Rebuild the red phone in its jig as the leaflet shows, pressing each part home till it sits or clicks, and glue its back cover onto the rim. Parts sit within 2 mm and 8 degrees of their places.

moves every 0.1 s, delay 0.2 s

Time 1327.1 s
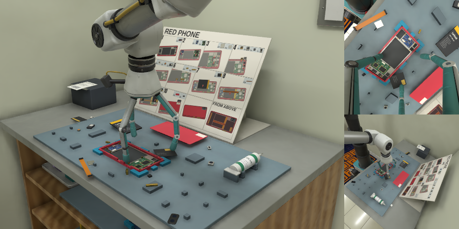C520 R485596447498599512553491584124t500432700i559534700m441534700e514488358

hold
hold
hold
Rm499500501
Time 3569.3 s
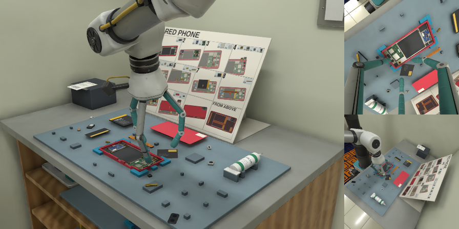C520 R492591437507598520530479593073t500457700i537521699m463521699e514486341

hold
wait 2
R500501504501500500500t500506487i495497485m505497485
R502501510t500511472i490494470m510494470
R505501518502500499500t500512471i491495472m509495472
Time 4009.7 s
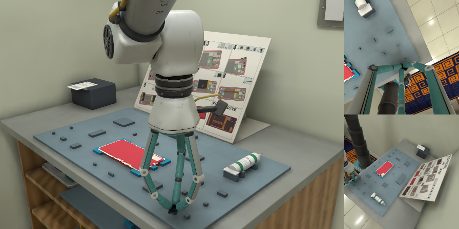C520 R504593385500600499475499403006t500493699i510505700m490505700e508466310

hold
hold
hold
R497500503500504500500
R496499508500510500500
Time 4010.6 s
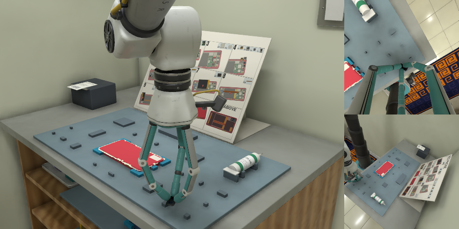C520 R503592390500600500462499408006t500493699i510505700m490505700e510466314

R492501532500540500500
R492501531500540500500
R492500531500540500500
R492500531500540500500e508508530
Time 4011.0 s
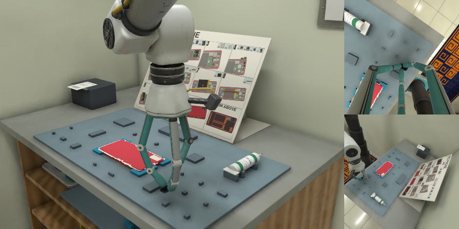C520 R501592400500600499426500433006t500493699i510505700m490505700e513470322

R492500532500541500500
R492500531500541500500
R492500532500540499500
R492500531501540499500
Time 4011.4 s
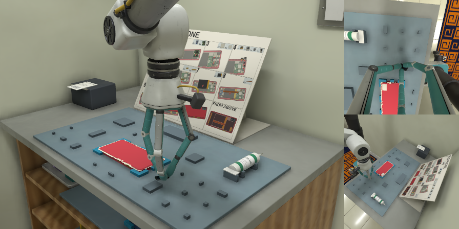C520 R499592410500600499404499474006t500493699i510505700m490505700e515473331

R492501531501540499500
R492500531501540500500
R492500531500540500500e501511530
R492500529500539500500e500511530
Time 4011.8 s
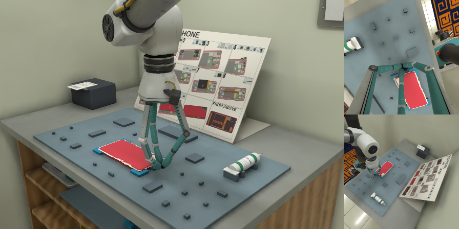C520 R496592421500600500402500519006t500493699i510505700m490505700e516477340

R493501527500535500500e500509527
R494501522500529500500
R496503516501521500500
R497504510500513500500
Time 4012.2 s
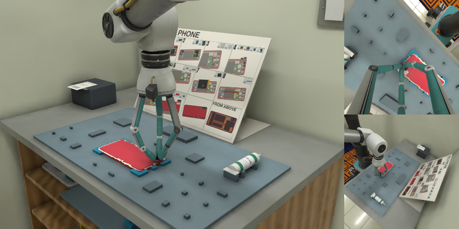C520 R494592431500600500419500559006t500493699i510505700m490505700e516481349

R497504505500507500500
hold
hold
hold
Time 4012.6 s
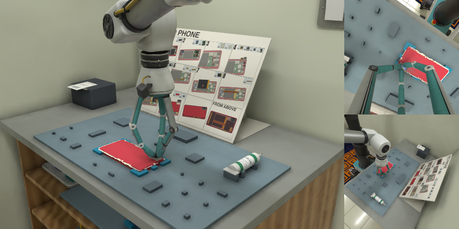C520 R494593434500600500429500571006t500493699i510505700m490505700e516483353

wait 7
R499502499
R499503499
R499504499
R499503500
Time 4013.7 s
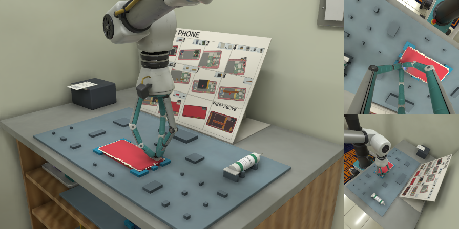C520 R494593434500600500430500571006t500493699i510505700m490505700e515483353

hold
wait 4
Rt500502499i494498498m505498498
Rt500497500i498500499m501500499
Rt500491500i503503499m496503499
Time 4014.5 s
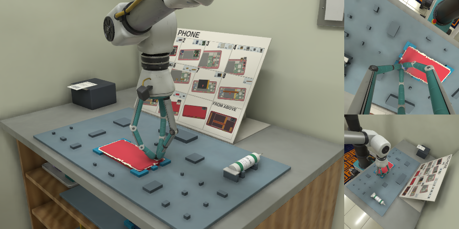C520 R494594434500600500430500571006t500494699i510505700m490505700e515484353

Rt500489501i505504500m495504500
Rm495504500
hold
Rm499500500
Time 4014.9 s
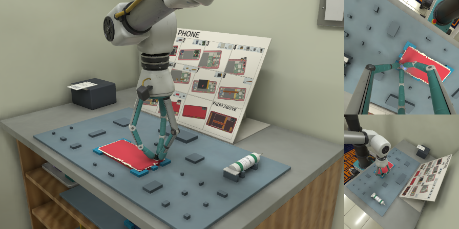C520 R494594434500600500430500571016t500485699i512507699m487507699e515484353

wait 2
R498499499
R498497499t500497500i503502500m498502500
R499494499t500495500i505503500m496503500
R499491500
hold
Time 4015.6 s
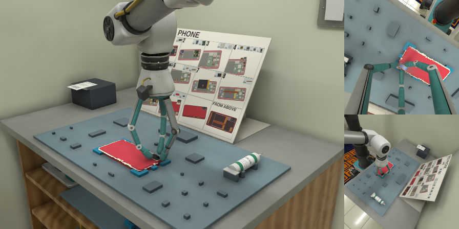C520 R494594434500600500430500571023t500482700i515509700m484509699e515484353

R498496500
hold
hold
hold
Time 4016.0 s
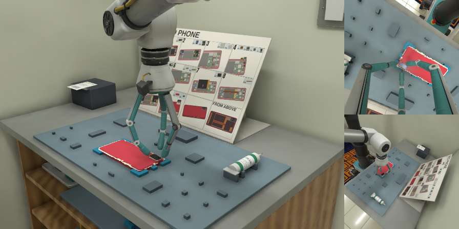C520 R494592434500600500430500571032t500478700i520511700m481511699e516483352

R497501501500503499500t500505500i495497500m504498500
R496503503500506499500
R495504504500507499500t500505500i495497500m504498500
R495504504500506500500t500505500i495497500m504497500
R496503502500504500500t500505500i495497500m504497500
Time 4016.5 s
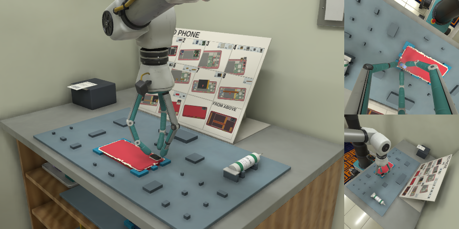C520 R494592435500600500432500573024t500482700i516509700m484510699e516483353

Rt500505500i495497500m504497500
Rt500505500i495497500m504498500
Rt500505500i495497500m504498500
Rt500505500i495497500m504498500
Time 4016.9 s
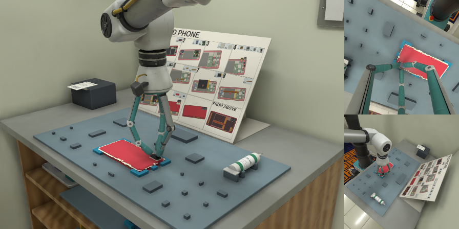C520 R493593436500600500436500577012t500488700i510506700m489506699e515484354

Rt500505500i495497500m504498500
R499502500t500505500m504498500
R499503500i497498499m504498500
R499505500t500504499i495497498m503498499
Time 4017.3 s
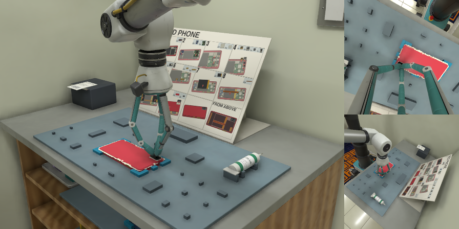C520 R493593436500600500436500577001t500494700i505503700m493504699e515484354

Rt500507497i492495496m506496497
R498503499
hold
Rm506496498
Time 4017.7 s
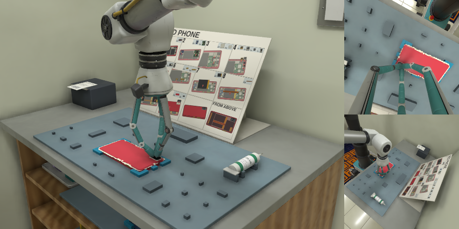C520 R493594436500600500436500577000t500495700i504503701m494504700e515485354

hold
hold
R498501500500498500500
R498501500500495500500
R499501500500493500500
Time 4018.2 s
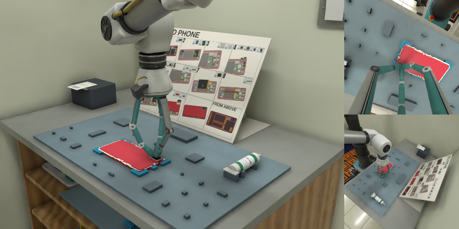C520 R493594436500600500436500577000t500496700i504504700m494504700e515485354

R499501499500492500500
hold
hold
hold
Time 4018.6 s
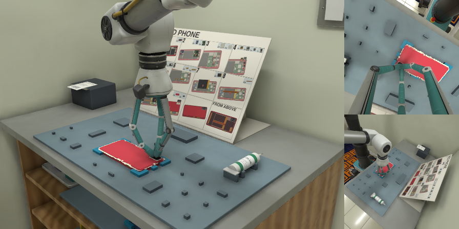C520 R493594436500600500431500572000t500496700i504504700m494504700e515485354

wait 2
R498503500
R498505500
R498506500
hold
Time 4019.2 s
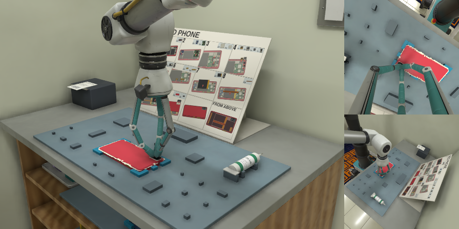C520 R493594436500600500429500571000t500496700i504504700m494504700e515484354

hold
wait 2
R499507499
R499509499
R499510499
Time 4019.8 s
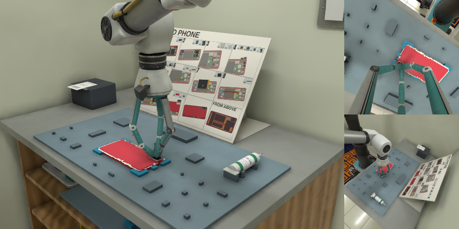C520 R493594436500600500429500571000t500495700i504503700m494503700e515485354

R499511499
hold
hold
hold
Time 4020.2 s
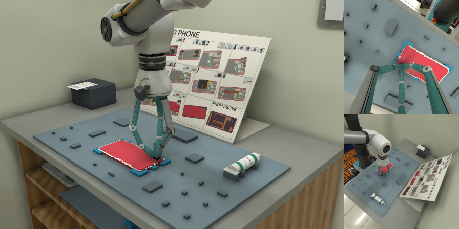C520 R493595436500600500429500571000t500495699i504503699m494503699e515485354

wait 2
R499508499
R499505499
R499503499
R499501499
hold
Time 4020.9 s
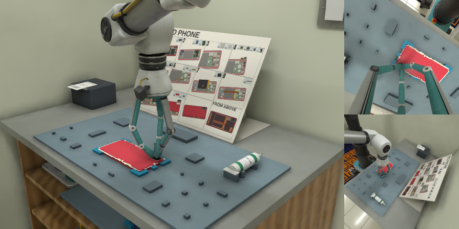C520 R493595436500600500429500571000t500495699i504503699m494503699e515485354

R498501499
hold
hold
hold
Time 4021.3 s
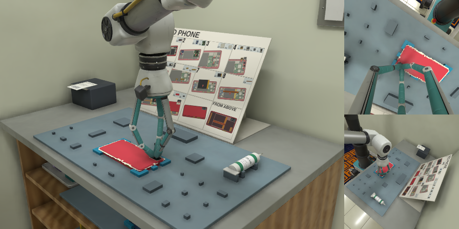C520 R493594436500600500429500571000t500495700i504504700m494504700e515485354

R498499499
R498497499
R499488500t500498499i500499499m499500499
R498479500t500484500i513506500m487507500
R497470499t500475500i522512500m480512500e504485498
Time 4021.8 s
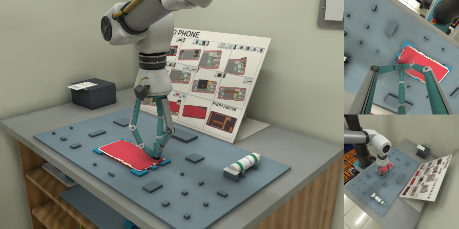C520 R493594435500600500429500571000t500495700i504504700m494504700e515485354

R493464495t500479500i520511500m482511500e505481494
R488455489
R481450482t500497500
R478451480
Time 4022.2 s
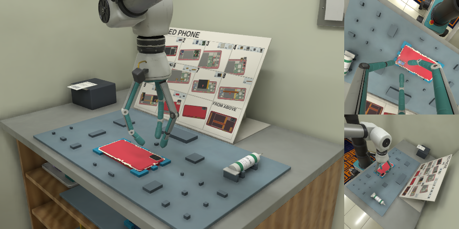C520 R492584435500600500429500571046t500470699i525515700m475515699e516480352

R479456481
R483468485
R488478490
R493489494
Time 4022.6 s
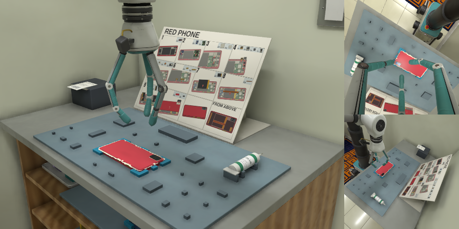C520 R486568429500600501429500571050t500469699i527515699m473516699e517474345

hold
hold
hold
hold
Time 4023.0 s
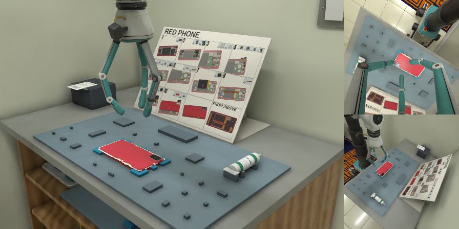C520 R484564427500600500429500571050t500469699i527515699m473516699e518472343

hold
hold
hold
hold
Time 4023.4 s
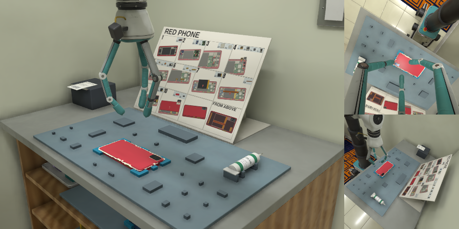C520 R484564427500600500429500571050t500469699i527515699m473516699e518472343

hold
hold
hold
hold
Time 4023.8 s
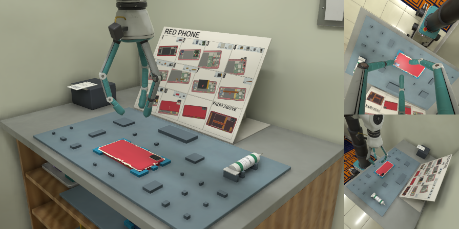C520 R484564427500600500429500571050t500469699i527515699m473516699e518472343

done
